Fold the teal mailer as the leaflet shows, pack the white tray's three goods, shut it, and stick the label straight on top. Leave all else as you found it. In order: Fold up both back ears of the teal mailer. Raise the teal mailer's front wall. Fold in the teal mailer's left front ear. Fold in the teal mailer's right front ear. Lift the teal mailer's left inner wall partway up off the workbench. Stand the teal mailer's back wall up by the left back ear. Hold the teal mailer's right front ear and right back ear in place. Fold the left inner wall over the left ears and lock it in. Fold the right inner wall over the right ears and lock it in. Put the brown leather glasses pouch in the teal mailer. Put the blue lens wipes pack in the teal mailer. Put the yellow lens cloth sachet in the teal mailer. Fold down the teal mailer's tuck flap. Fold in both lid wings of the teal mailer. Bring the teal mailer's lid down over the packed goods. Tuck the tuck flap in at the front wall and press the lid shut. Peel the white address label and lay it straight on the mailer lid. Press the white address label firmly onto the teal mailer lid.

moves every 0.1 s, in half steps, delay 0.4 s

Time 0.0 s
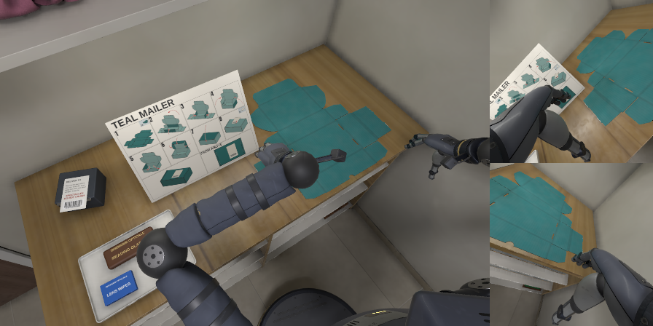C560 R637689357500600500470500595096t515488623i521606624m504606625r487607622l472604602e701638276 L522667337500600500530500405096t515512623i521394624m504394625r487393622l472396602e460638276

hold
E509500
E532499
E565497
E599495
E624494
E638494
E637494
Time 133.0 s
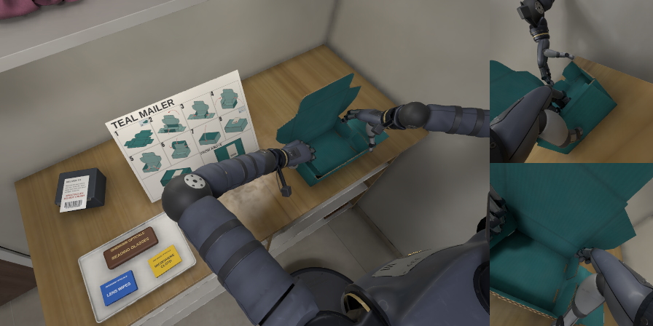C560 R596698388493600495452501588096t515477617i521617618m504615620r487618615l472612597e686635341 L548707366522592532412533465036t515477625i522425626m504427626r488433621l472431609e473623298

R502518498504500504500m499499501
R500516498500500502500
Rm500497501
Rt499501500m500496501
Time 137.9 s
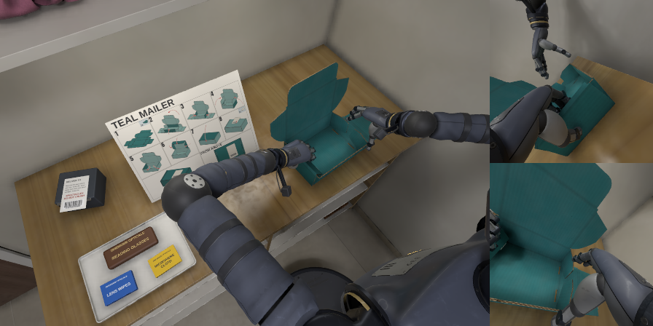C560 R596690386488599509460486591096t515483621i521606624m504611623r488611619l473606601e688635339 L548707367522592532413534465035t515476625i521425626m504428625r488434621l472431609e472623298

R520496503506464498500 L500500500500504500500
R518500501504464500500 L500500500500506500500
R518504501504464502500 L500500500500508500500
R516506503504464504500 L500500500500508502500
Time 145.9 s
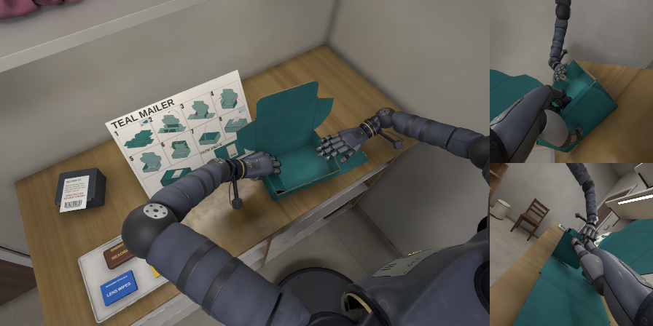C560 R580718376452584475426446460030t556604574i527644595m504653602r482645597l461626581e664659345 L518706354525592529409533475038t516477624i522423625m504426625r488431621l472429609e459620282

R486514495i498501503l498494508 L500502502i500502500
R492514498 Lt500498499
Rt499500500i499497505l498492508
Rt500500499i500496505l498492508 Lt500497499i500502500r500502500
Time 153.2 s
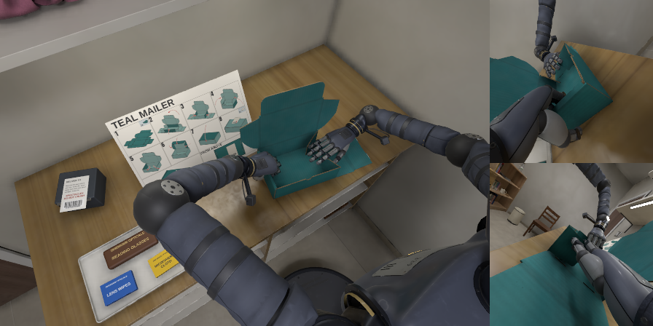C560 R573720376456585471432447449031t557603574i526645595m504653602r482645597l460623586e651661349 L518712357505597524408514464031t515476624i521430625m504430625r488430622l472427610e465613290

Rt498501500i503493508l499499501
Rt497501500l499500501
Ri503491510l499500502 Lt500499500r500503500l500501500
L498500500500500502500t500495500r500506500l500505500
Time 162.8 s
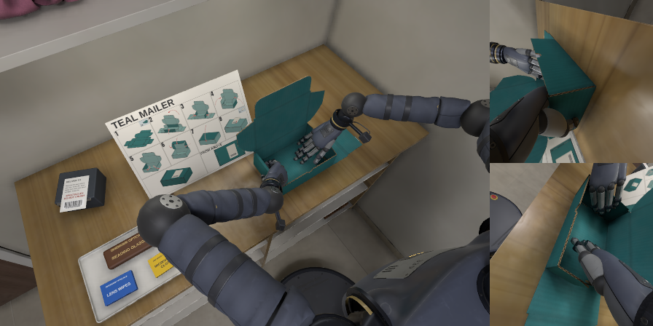C560 R572713382527596512410529468031t555604574i527643597m504657598r483643600l460623585e649639359 L516711355454570555417488445007t516457624i521435625m503436625r488437621l473437609e463623288

Rr499501499 L492518502
Rr499498504 L492512502e493522488
Rr499498504 L492508504m500501500e491528483
Rm500469525 L492504506r500499500e489526481
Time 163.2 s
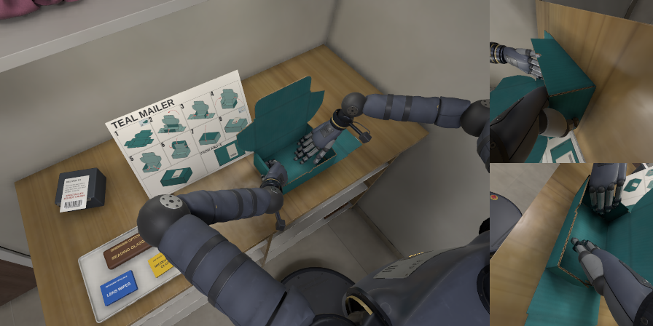C560 R572713382527596512410529468031t555604574i527643597m504657598r483645596l460623585e649639359 L516711355454570555417488445007t516457624i521435625m504435625r488436621l473437609e463623288

L492502508e489518483
L491502510i499503499e493514488
Rm500469525 L492502508e495512490
Lr500499500
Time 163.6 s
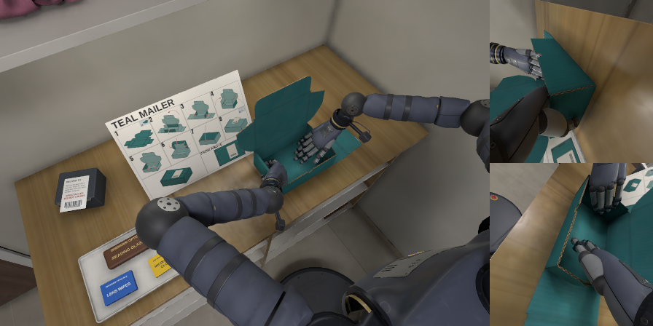C560 R572713382526596512410529467031t555604574i527643597m504657598r482645598l460623585e650639359 L516710355453569555417487445007t516457624i521434626m504435625r488436621l473437609e462624286

Lt500499500
hold
R518530501503502478500 Li500503499
R518532493509510482500
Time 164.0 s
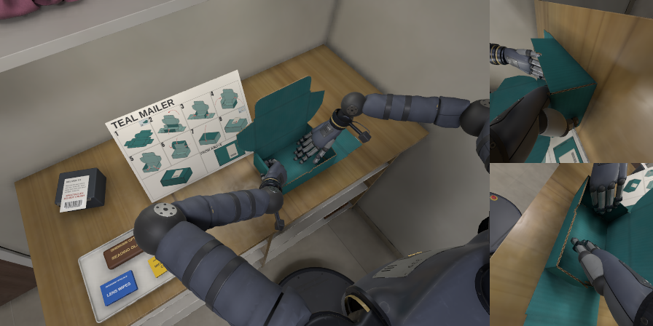C560 R571713382526596512410529467030t555604574i527643597m504655599r482645598l460623585e649639359 L515710356452568556417487446007t516456624i521434626m504435625r488435621l473437609e461626285

R521532485515518487500
R521532483515520489500
R519530485513518489500
R517530489511516487500
R516530493509514486500m500470523e496496502
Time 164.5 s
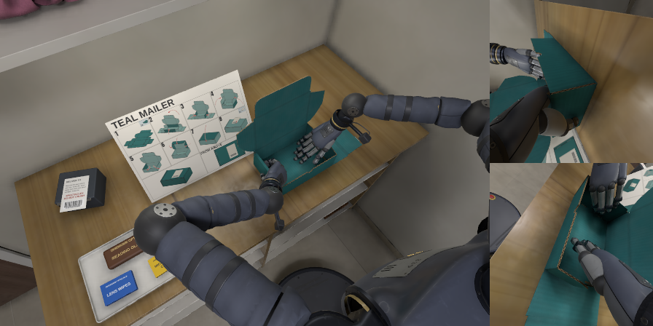C560 R571713382525596513409528470030t555604574i527643597m505655600r482645598l460623585e651639359 L515710356452567556417487446007t516456624i521434625m504435625r488434621l473437609e461626285

R518528497
Lt499499499
hold
hold
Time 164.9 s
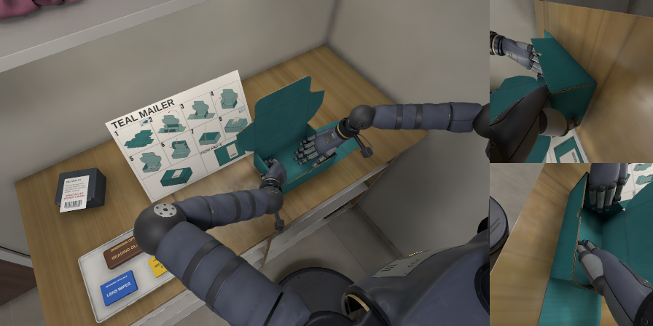C560 R572714378522596518404525484030t555604574i527643597m504654601r482645598l460623585e657639357 L515710356452567557417487446007t516456624i521434625m504435625r488434621l473437609e461626285

R518530501503508484500m501471522
R518532497505510486500m501472522
R520532495505512486500
R518530495503510486500
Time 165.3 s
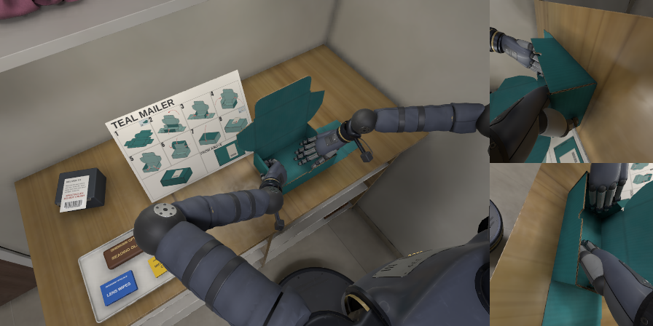C560 R572714377521596520404524487029t555604574i527643597m504654601r482645598l460623585e658638357 L515710356452567557417487446007t516456623i521434625m504435625r488434621l473437609e461626285

R518528499501508484500i500499501
Rm501473522
Ri500499502
Rt501499500 Lm500502499
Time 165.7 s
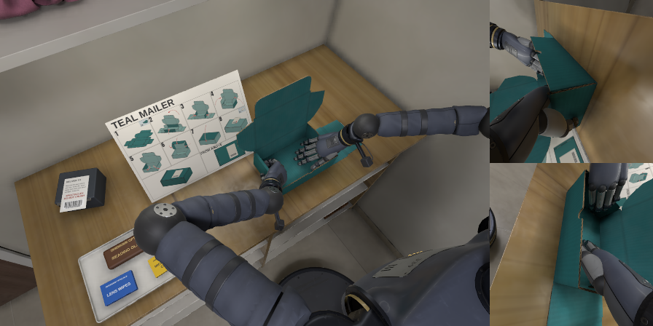C560 R572715376519596522402521492029t555604574i527643597m504653602r482645598l460623585e660639356 L515710356452567557417487446007t516456623i521434625m504435625r488434621l473437609e461626285

Lt500497499i500504499
R518526505499502480500i500501500 L494506506t501492498i500506499m500504499l500501500
R518526507497500480500t500500501m501473521 L494508506t501486495i500509498m500505499r500501500
R518526507495500480500t503499500 L494510504
R516524507t501500500 L496514504i499509497m500505498
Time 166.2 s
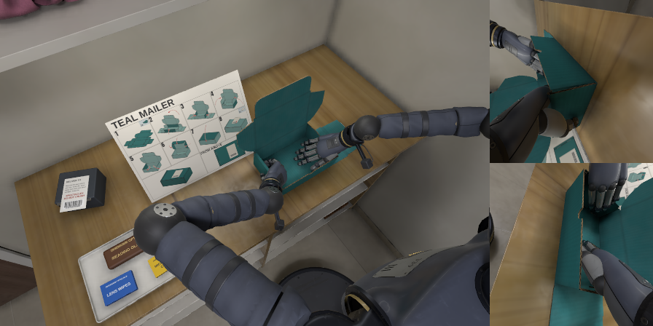C560 R572715375518596522402520494029t555604574i527643597m504654602r482645598l460623585e661639355 L515710356452567557417487446007t516456623i521434625m504435625r488434621l473437609e461626285

R516524507497502480500i500496504m502473521 L496520504r500501500
Ri501500499 L496522502
Ri501501498 L494524502t502486494i500508498
Ri501502496m503474520 L494528502
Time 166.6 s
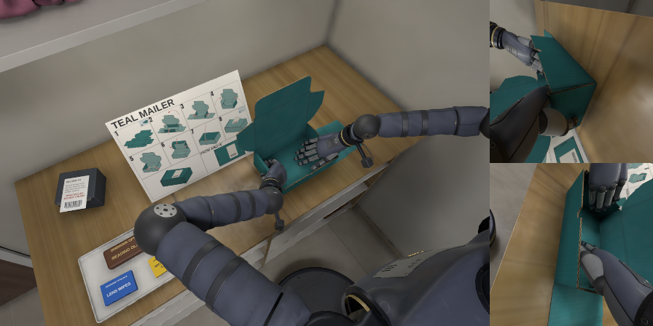C560 R572715375518596522402521492030t556604575i526643597m503653602r482645598l460623585e660639356 L515710356452567557417487446005t516455623i521435625m504436625r488435621l473438609e461626285

Ri502502496
R518528507i502502496m503475520
Ri502502496
Ri501502495
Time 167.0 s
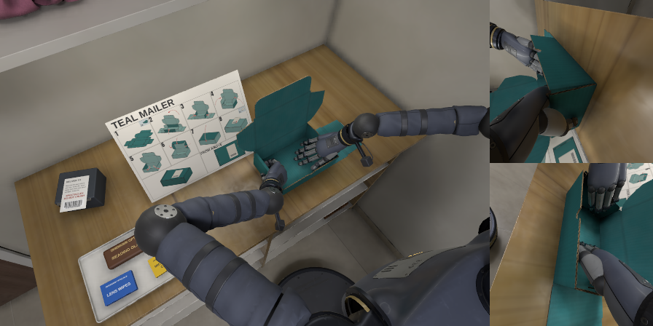C560 R572715376519596521403521491028t556604574i526642599m503652603r482645598l460623585e660638356 L516710356453568556417488445005t514455624i520436625m504436625r488435621l473438609e461627285

Rm503475520 Lt503487495i500507498m501503499
Ri501498499 L494528502t502490497i500505499m500502500
Ri500501500 Lt502492497i500504499m500501500
Ri499498503m504474520 Lt502493498i500503500
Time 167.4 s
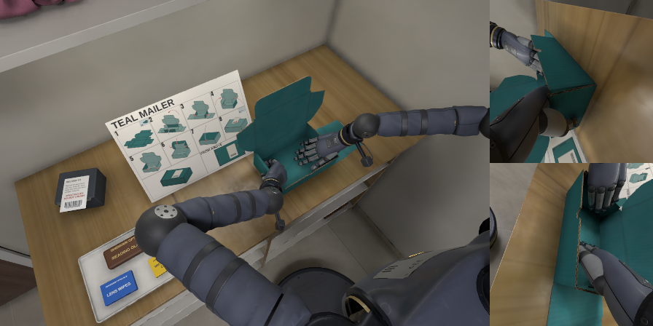C560 R572715376519596522403521492029t556604574i527643598m504653602r482645598l460623585e660639356 L516710356453568556417488445005t514456623i520436625m504436624r488435621l473438609e461627285

Lt502494498
Ri500499501 Lt502495499i500502500
Ri500499501 Lm501500500r500499500
Ri500500501 Lt502495498
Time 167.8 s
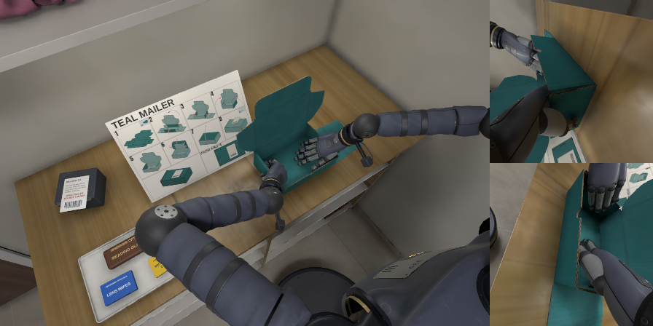C560 R572715376519596522403521492030t556604574i527644595m504653602r482645598l460623585e660639356 L516710356453568556417488445006t513456624i520436625m504436625r488435621l473438609e461627285

Lt502495498i501501499
L492526504t502496498
Ri500501500 L492532502t502496499
Rm504474521 L492536502i500501500r500499500
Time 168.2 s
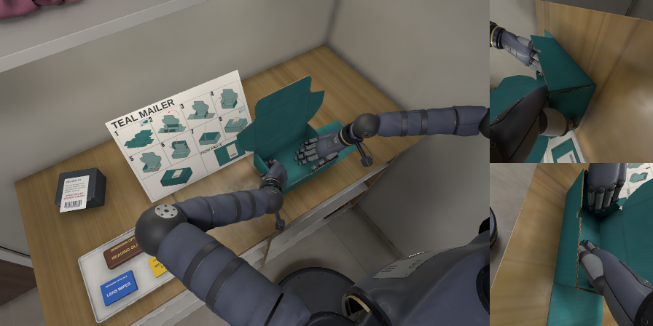C560 R572715376519596522403521492029t556604574i527643597m504653602r482645598l460623585e660639356 L516711356453569555417488445007t513457624i520436625m504436625r488435621l473438609e461627285

Ri500501499
Ri500499501 L490534501
hold
Ri501500500
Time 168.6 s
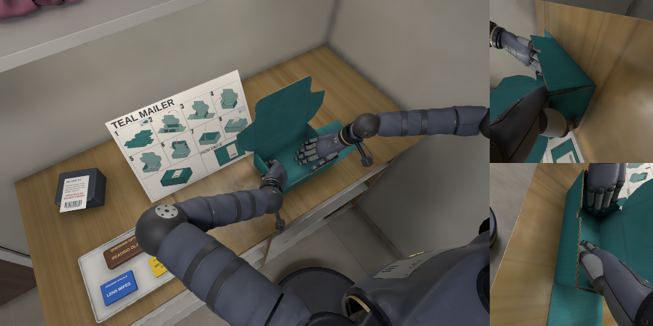C560 R572715376519596522403521492030t556604574i527643597m504653602r482645598l460623585e660639356 L516711356454569555417488445008t513458624i521436625m505436625r488434621l473438609e461627285

Ri500500499
Ri500501498
Ri500501499 L490534501
Ri500500501 L490540501
L488546501
Ri500499501m505473522 L488546501
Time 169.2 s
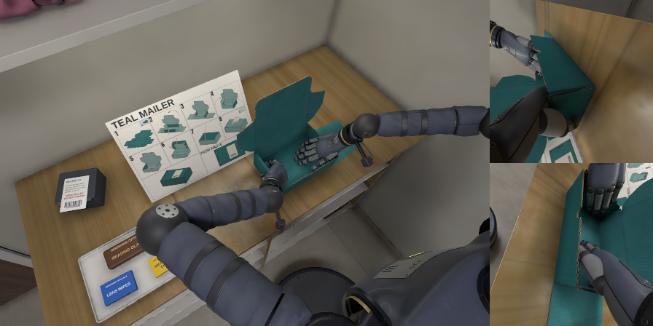C560 R572715376519596522403521492030t556604574i527644597m504654601r482645598l460623585e660639356 L516711356454570554417488445008t513459625i521436625m505436625r488434621l473438609e462627285

Ri500499501
Ri500496504
Ri500500499
hold
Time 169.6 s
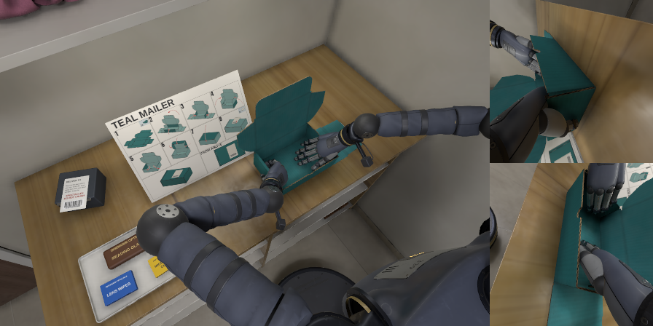C560 R572715376519596522403522492030t556604574i527644596m504654601r482645598l460623585e660639356 L517712356454570554417488445009t513459625i521436625m505436625r488434621l473438609e462628285

Ri500502497
Ri500502497
Ri500501496 L486544501513504511500
L484544503517504513500
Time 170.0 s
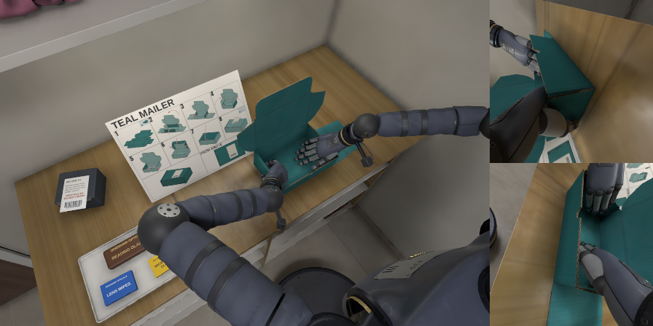C560 R572715375519596521403521492029t556604574i526642599m504653602r482645598l460623585e660639356 L517712356454571553417488445009t513460625i521436625m505436625r488434621l473438609e462627286

L484546503517504513500
Ri500501499 L482550503517504513500m499500500r500499500l499500500
Ri500499503m504473521
hold
Ri500500501
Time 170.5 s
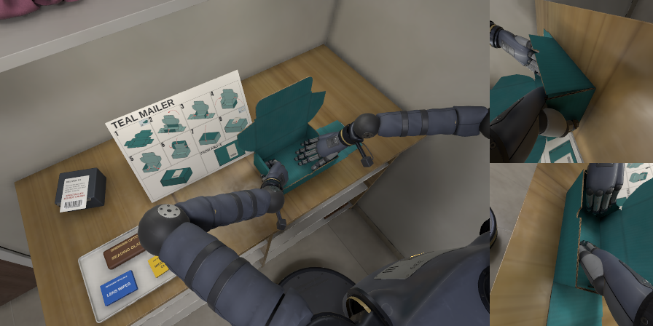C560 R572715376519596522403521492029t556604574i526643597m504653602r482645598l460623585e660639356 L517712356453569555417488445009t514460625i521436625m505436625r488434621l473438609e462628285

hold
R496506508498500500500m504474520 L496506508498500500500
hold
Rm501477515 Li500501500
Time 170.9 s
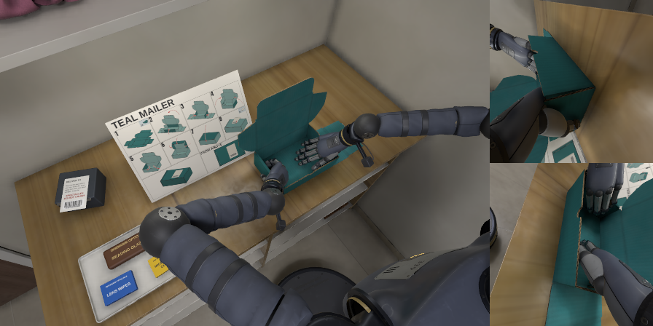C560 R573715375519596522403521492029t556604574i526643597m505653602r482645598l460623585e660639356 L517712357452566558417488446010t516461625i521436625m504436625r488433621l472438609e462630285

Rm500481512 Lt500497499
Rm500482511 Li500502500
R514518503m499485510 L496514502508502502500i500503499
R526530501m499487509 L490536497512504505500
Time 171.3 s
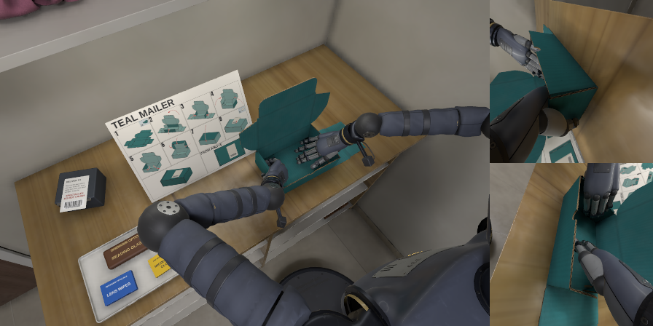C560 R571714376514597521402516491024t556604574i527644596m509643612r482645598l460623585e662639355 L517712358453570554418487445007t515457624i521435625m504435625r488433621l472438609e462628286

R534538500m498489508 L482552491514506509500e497552480
R528534501m498488509 L480556491513506511500t499495498i499500500
R516528507m500489509 L478558493513506513500
R508524508499502486500m500490509
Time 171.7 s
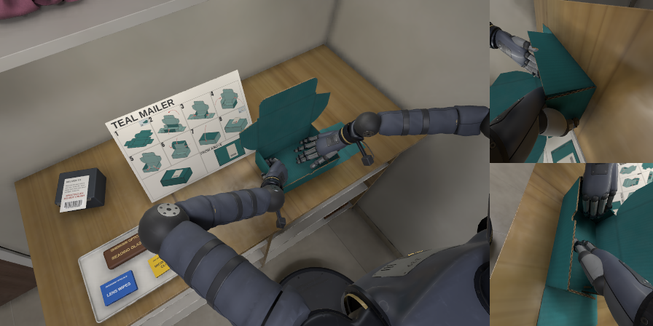C560 R571714376515597521402517491024t556604574i527644596m508642612r482645598l460623585e661639355 L517712358453568556417488445007t516458624i521436625m504436625r488433621l472438609e462629285

hold
R506522508m500490510 Li501500500
Rm500490510
hold
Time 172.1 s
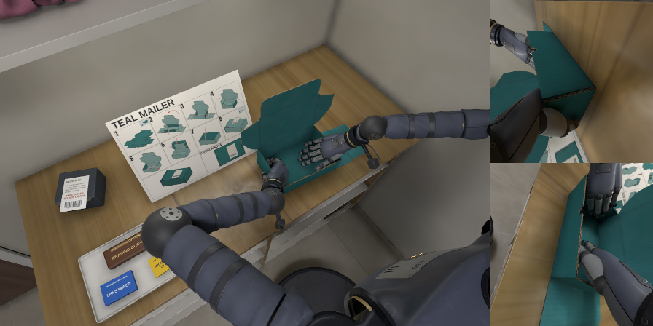C560 R575716375513597522402516491028t556604574i527644596m505651605r482645598l460623585e664639354 L517711359453564561416489447008t517459625i521436625m504436625r488433621l472438609e462631285

hold
hold
R494506508498500500500 L494506508498500498500
hold
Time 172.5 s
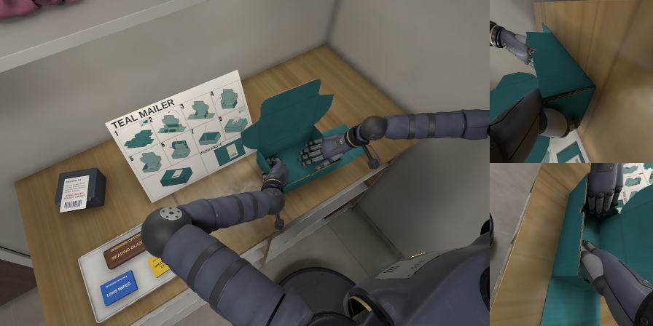C560 R575716375514597522402516491030t556604574i527644596m504653602r482645598l460623585e664639354 L517711359453563562416488448009t517460625i521437625m504436625r488433621l472438609e462631285

Rm499490509 Lt500495499i500501500
Rm500493506 Lt501497499
Rm499495504
R506510502501502488500m500496503 L498516496508504504500i499502499
R506514502501504478500m501495504 L491540483510502507500e499540486
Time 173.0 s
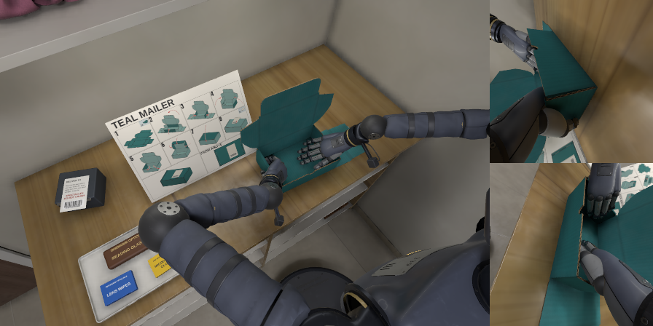C560 R573716376510597521401512490028t556604574i527644596m505649607r482645598l460623585e666640353 L516712360454567557416488447007t515458624i521435625m504435625r488433621l472438609e462629286

R506518502500504472500m500495505 L485554475512500509500t499495499i500501500e499550482
R504524502498504470500m501494506 L483556477511502511500e499554480
R502528502498504470500i500499501m501492509 L483556481513506511500e497556478
R502530502m502492509
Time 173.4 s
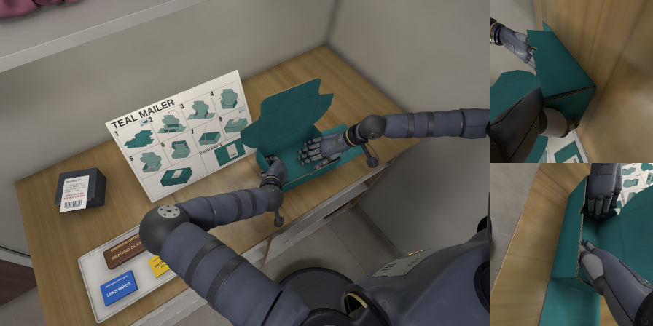C560 R574716376513597522402516491029t556604574i527644596m504651604r482645598l460623585e665639354 L517711360453565560416488447008t516458624i521436625m504436625r488433621l472438609e462630285

Ri501497503
R500532504i501497504 L481562477506498506500
R500530504i501496504m503491511
R502530504m503491511 L483562477
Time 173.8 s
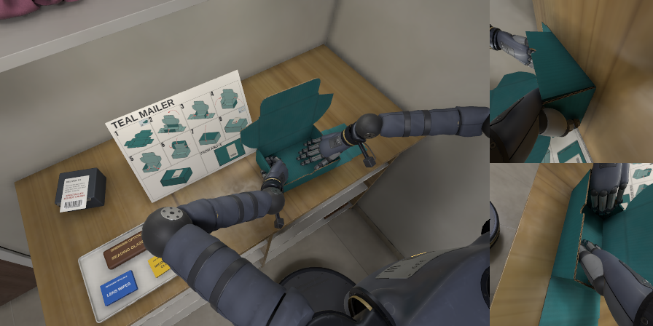C560 R575715376522595522403524493032t556604574i526645594m502656598r482645598l460623585e661638356 L517711360452561563416488447009t517460625i521437625m504436625r488433621l472438609e462631285

Ri501496505m504490511
Rm504488513 L483556479t498496498i500499500m500499500r500499500l500499500
R500530502497502476500m504487514 L487548481508500506500t498507500i500493500m500493500r500494501l500492501
Ri500495505 L489538485t498521500i500486500m500487500r500489501l500485501
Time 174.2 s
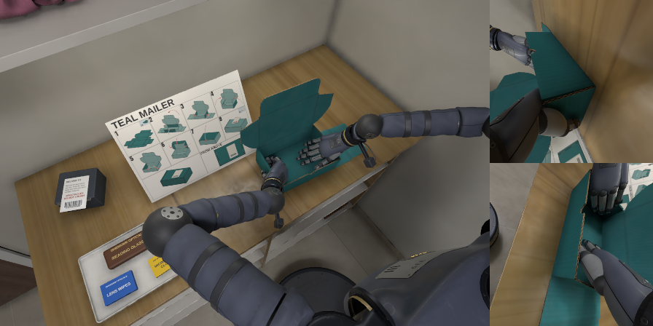C560 R575715376521595522403523493032t556604574i526645595m503656598r482645598l460623585e661639355 L517711360452561563416488447009t517460625i521437625m504436625r488433621l472438609e462631285

R502532502i500496504m503487514 L493528490510502505500t499526499i500485500m500485500r500488500l500486500
R504530502i500496504m503487514 L494518496512504507500t500524498i500489500l501488499
R506526500499502478500i500496504 L494510500t500517498l500492499
R506522498499502482500m503488513 L498504502t500506500
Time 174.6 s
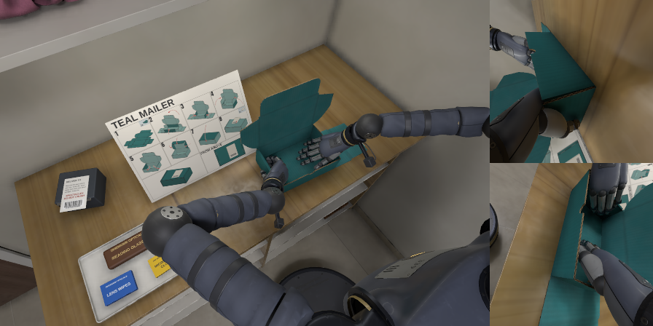C560 R575715376521595522403523493031t556604574i527644596m504655600r482645598l460623585e661639355 L517711360452562562416487447015t516463625i521433625m504432625r488429622l472434610e462631285

R506518498499502484500i499496504m503489511 L498498502t500499501
R508512500499502486500i499498503m503488512 L498492502
R508504500m503488512 L500486502510506503500
R510480505499502488500m502489511 L500474502e494488494
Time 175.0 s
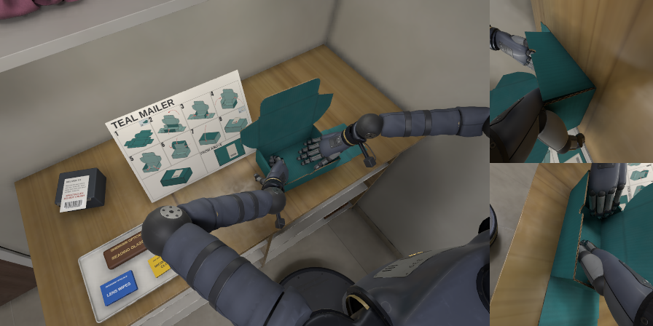C560 R575715376520595523403522493030t556604574i527643597m504654601r482645598l460623585e662639355 L517711360451561562416487447055t515490623i521420625m504420625r488419621l473419610e462631285

R511440511m502489510 L502464502e494474498
R513416519498500494500i500502498m500494505 L506448502e494460500
R513418523496498504500i500503497m498506493 L510428501e494446500
R515438525489496515500i500503497m498510490 L512428501496498496500
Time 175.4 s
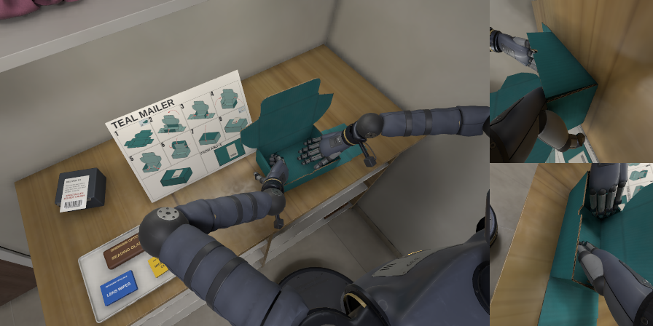C560 R575714376521595522403523493027t556604574i527641600m505652605r482645598l460623585e663638355 L516708360451558565416488448053t515487625i521420625m504419625r488419621l472417609e462631284

R517456527485496523500m498509491 L514454501487494487500
R516468529481494527500i500501498m499505495 L514480503479490479500
R518472533480494531500i500502498m499502498 L516492505475490477500
R518472535480494531500 L518496505475490475500
